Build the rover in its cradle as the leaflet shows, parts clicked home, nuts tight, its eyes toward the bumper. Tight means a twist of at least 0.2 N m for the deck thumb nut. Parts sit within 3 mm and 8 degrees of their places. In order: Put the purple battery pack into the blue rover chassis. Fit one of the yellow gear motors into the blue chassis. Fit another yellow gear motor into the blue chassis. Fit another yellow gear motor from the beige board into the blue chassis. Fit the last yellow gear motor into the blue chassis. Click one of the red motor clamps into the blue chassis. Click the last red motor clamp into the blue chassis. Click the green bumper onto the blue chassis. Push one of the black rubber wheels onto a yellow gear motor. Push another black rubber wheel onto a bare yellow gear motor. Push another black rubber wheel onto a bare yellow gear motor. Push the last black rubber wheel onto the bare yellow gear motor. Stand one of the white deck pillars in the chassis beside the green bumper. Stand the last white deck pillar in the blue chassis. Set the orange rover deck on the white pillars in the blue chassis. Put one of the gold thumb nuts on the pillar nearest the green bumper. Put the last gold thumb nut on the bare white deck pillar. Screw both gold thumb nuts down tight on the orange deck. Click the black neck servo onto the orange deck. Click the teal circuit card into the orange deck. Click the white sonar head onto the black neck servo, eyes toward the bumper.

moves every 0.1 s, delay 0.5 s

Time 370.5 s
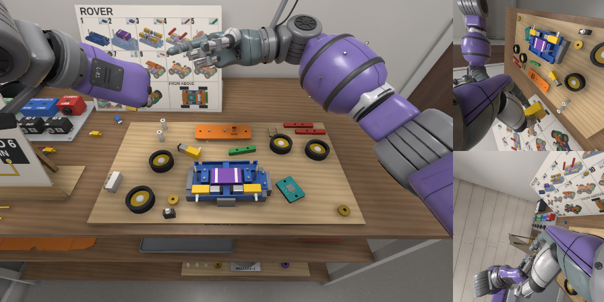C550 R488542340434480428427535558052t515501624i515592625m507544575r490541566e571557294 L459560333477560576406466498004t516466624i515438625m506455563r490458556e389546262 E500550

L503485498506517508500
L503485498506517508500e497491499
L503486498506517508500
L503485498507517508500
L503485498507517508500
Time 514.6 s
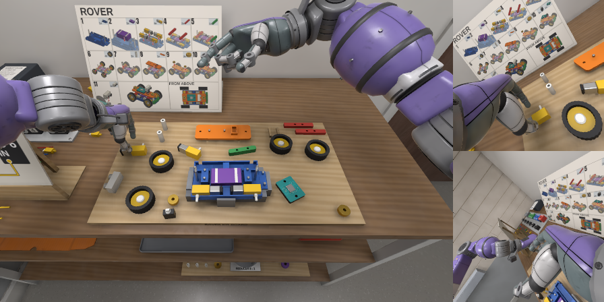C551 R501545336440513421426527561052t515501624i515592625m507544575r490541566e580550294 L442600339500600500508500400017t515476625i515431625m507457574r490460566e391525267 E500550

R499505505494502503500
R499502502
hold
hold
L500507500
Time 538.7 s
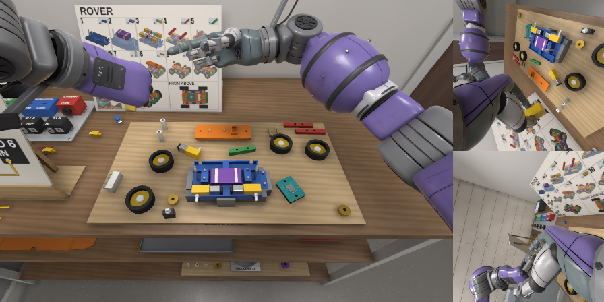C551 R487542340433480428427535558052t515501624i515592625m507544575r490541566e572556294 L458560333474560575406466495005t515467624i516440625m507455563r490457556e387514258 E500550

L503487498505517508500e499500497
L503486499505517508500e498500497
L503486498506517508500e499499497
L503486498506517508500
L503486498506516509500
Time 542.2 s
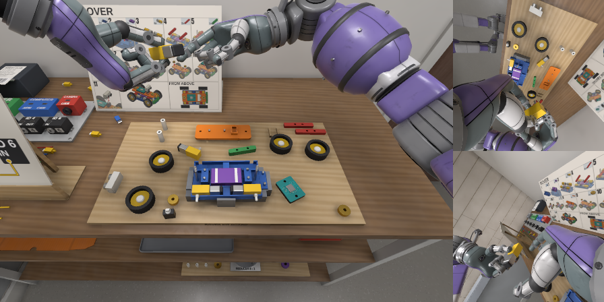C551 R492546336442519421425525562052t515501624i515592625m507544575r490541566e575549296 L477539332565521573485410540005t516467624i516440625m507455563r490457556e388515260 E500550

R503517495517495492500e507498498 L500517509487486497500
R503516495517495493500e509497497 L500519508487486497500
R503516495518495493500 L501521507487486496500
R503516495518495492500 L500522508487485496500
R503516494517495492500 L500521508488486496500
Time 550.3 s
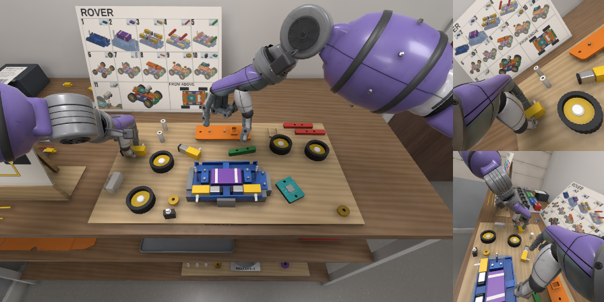C551 R502578329485594470414503552052t515501624i515592625m507544575r490541566e590546290 L441608339497600500503500400010t517471624i515437626m507455563r490457556e392528269 E500550

R501483505484504507500 L500490500500498499500m500500502
R500483505484505508500 L500492500500499499500m500500502
R500484505483505507500 Lm500500502
R500484505483505507500 L501498500
R500483505483505508500 Lm500500502
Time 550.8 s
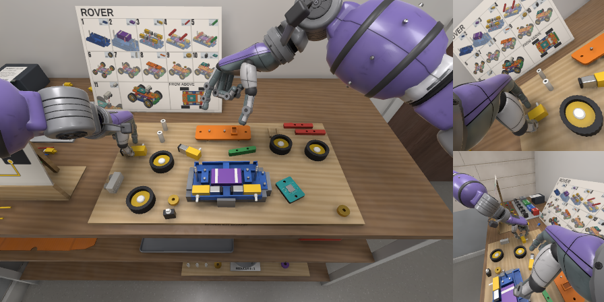C550 R502567332467575443419509558052t515501624i515592625m507544575r490541566e585546292 L441604339499600500506500400016t516475624i515432626m507456570r490460565e391526268 E500550

R501483505483505508500e498501502
R500484504483505507500e498500502 Le501497501
R500484504483505507500e498502501
R500483504483505508500
R500485504483505508500
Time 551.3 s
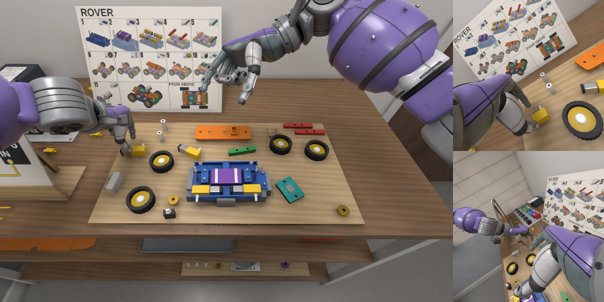C551 R501558333455553428422516561052t515501624i515592625m507544575r490541566e582547294 L442601339500600500508500400017t515476624i515431626m507456573r490460565e391526267 E500550

R500484503483505508500
R500485503483505508500
R500488505483505507500
R499492506483505507500
R498499507486504507500e495515498
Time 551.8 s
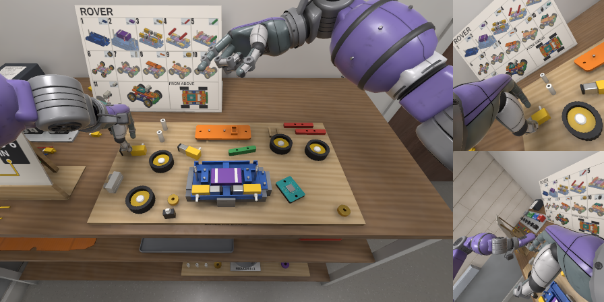C551 R501547335442520421425525561052t515501624i515592625m507544575r490541566e581548294 L442600339500600500508500400017t515476624i515431626m507456574r490460565e391524267 E500550

R498504507489503506500e493515498
R499504505494502503500
hold
hold
hold
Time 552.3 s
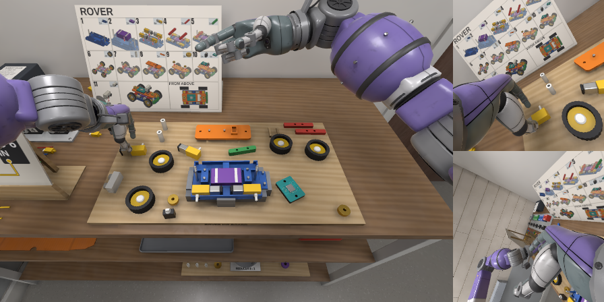C550 R500539338434488426427534559052t515501624i515592625m507544575r490541566e580553292 L442600339500600500508500400017t515476624i515431626m507456574r490460565e391524267 E500550

L500508500
L499515500t500498500i500504499
L499518500t500495500i500506500
L500514500
L500509499t500496500i500504500
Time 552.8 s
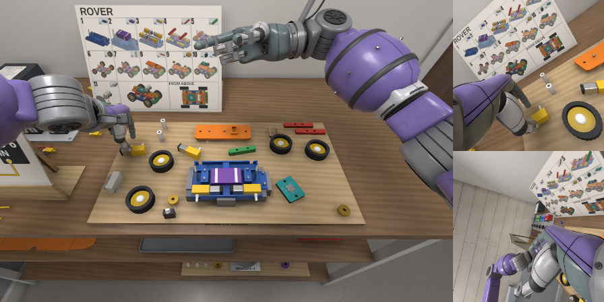C550 R500540340433480428427535558052t515501624i515592625m507544575r490541566e579556292 L442600339500600500508500400017t515476624i515431626m507456574r490460565e391524267 E500550

Lt500496500i501506500
Li501506500
L500500500t500496500i500501500
Lt501491497i501510496m500500499
Lt502481493i503520492m500500497r500500497
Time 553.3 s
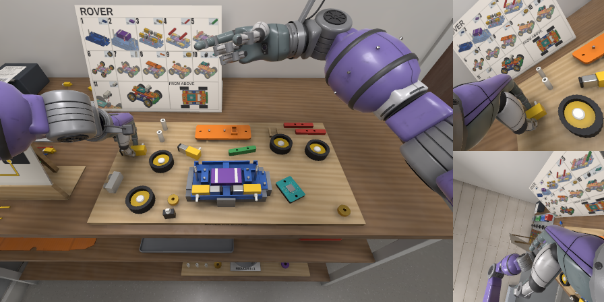C551 R500540340433480428427535558052t515501624i515592625m507544575r490541566e579556292 L442607339500600500508500400010t515471624i515436626m507456574r490460565e392527268 E500550

R497501500 L500499500t503473489i505528487
R485502502 L501490500500503501500i505526488m500500497r500500497
R473504504 L503481499499507503500i505527488m500500497r500500497
R469505501 L506479499499512506500m500500497e500485500
R474506497 L508483498499516507500m500500497r500500497e502486501
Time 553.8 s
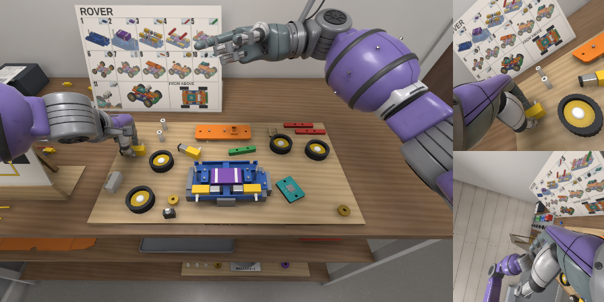C551 R500540340433480428427535558052t515501624i515592625m507544575r490541566e579556292 L442607339500600500508500400006t515469624i515439625m507456574r490460565e392528268 E500550

R486504497 L509485497499518508500e503490501
R495501498500500500500 L509484497499518508500t503473489m500500497r500499497e500494499
R500502500 L508487497499517508500e500498500
Re501498499 L508485497499518508500e502493501
L509485497500518509500m500500497r500499498
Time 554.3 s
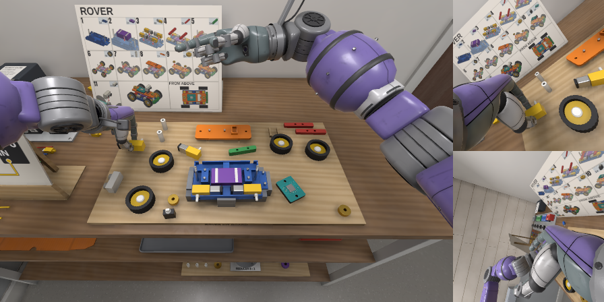C551 R489542340433480428427535558052t515501624i515592625m507544575r490541566e572557294 L443600338493600500492499400005t515468624i516441625m507456568r490459560e392523268 E500550

L509486497500518509500
L508485497502518509500
L507486496503518508500
L506485496504517508500
L506485497505517508500
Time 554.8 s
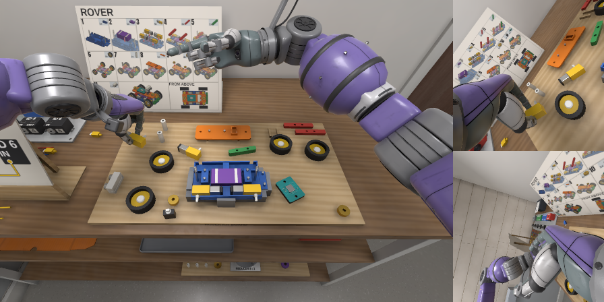C550 R487543340433480428427535558052t515501624i515592625m507544575r490541566e572557294 L447593337480598503464495407005t515468624i516440625m507456566r490458557e392521268 E500550

L506486497505517508500
L506486496506517508500e497501495
L506485496506517508500
L505485496506517508500
L505485497506517509500
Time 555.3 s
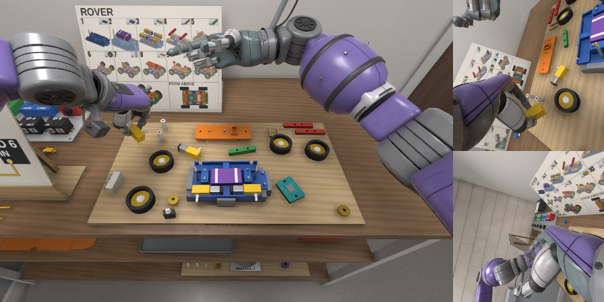C550 R487543340433480428427535558052t515501624i515592625m507544575r490541566e572557294 L451584336466592519435492424005t515468624i516440625m507456563r490458556e392516267 E500550

L505486496506517508500
L505485496506517508500e496500493
L504486496506516508500e495503493
L504486497506516508500
L504486497506517508500
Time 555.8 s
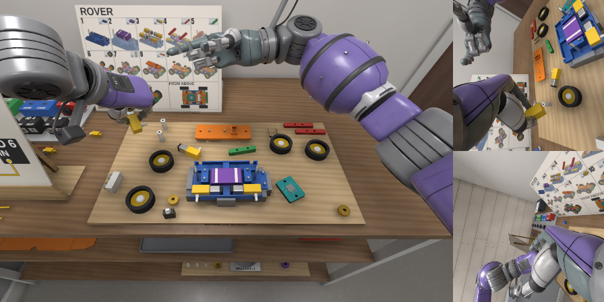C550 R487543340433480428427535558052t515501624i515592625m507544575r490541566e572557294 L453576335462584539417487446005t515468624i516440625m507456563r490458556e391514264 E500550

L505486496506517508500
L505486497506516508500e495504494
L502491499504510505500
hold
L500500500
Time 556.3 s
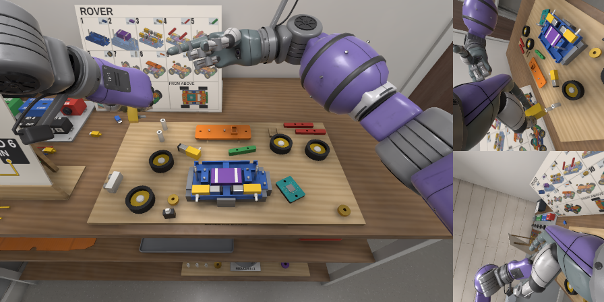C551 R487542340433480428427535558052t515501624i515592625m507544575r490541566e572557294 L455569334465574557407480469005t515468624i516440625m507456563r490458556e389514261 E500550

hold
L501499499500501501500
L502494498502507504500
L503489498505513506500
L504486497506517508500
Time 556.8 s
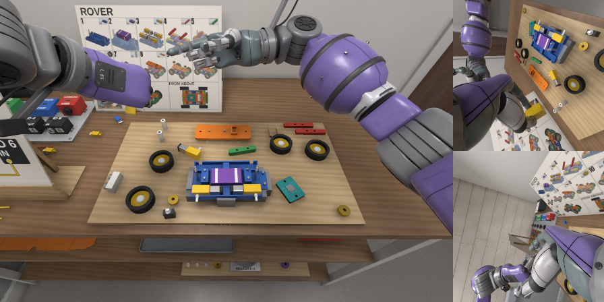C551 R487543340433480428427535558052t515501624i515592625m507544575r490541566e572557294 L457564333470566569405473485005t515468624i516440625m507456563r490458556e387515258 E500550

L504486497506517508500
L504485497506517508500e497503495
L503485497506517508500
L503486497506517509500
L503486498506517509500
L503486498506517508500
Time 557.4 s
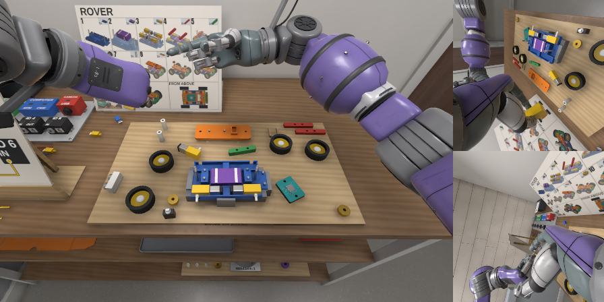C550 R487543340433480428427535558052t515501624i515592625m507544575r490541566e572557294 L459559332478559578407464501005t515468624i516440625m507456563r490458556e386514256 E500550

L503486498506517508500
L503485498506517508500e500501499
L503485499506517508500e500502500
L503486499506517509500
L503485498506517509500
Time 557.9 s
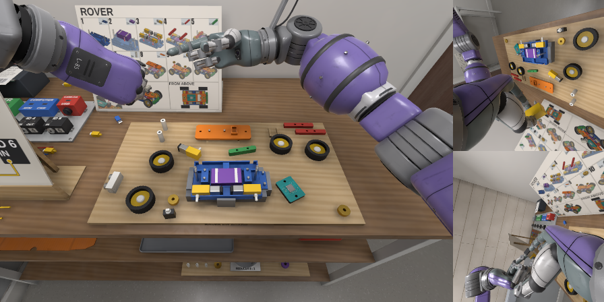C550 R487543340433480428427535558052t515501624i515592625m507544575r490541566e572557294 L461551331496548588417449524005t515468624i516440625m507456563r490458556e385515254 E500550

L503485498506517508500
L504486499506517508500
L504487499507517508500
L504488499507517508500
L505492498508517507500
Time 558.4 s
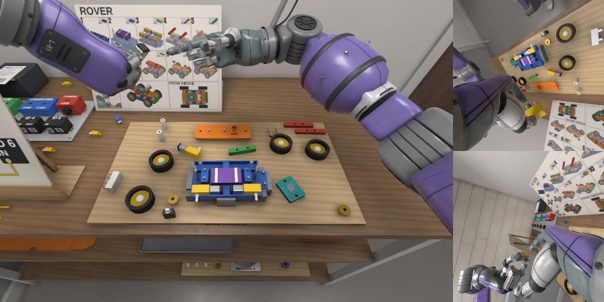C551 R487542340433480428427535558052t515501624i515592625m507544575r490541566e572557294 L463544331515540591434436539005t515468624i516440625m507456563r490458556e385515253 E500550

L507497498509517506500
L508502497510517505500
L509506497510516505500e499502499
L510509497510516504500
L511509498509515504500
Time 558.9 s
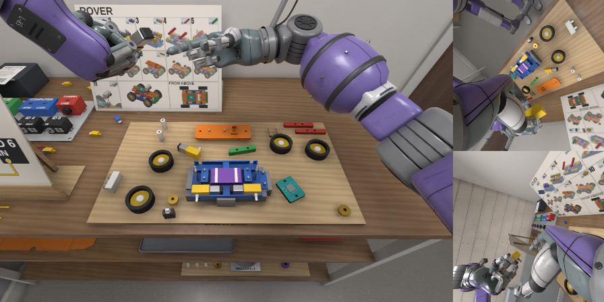C551 R487542340433480428427535558052t515501624i515592625m507544575r490541566e572557294 L466536330537533587458423548005t515468624i516440625m507456563r490458556e386514254 E500550

L513509505506510502500
L515507511504506501500
L510504509t504474490m500499499r500499500
hold
L500500500
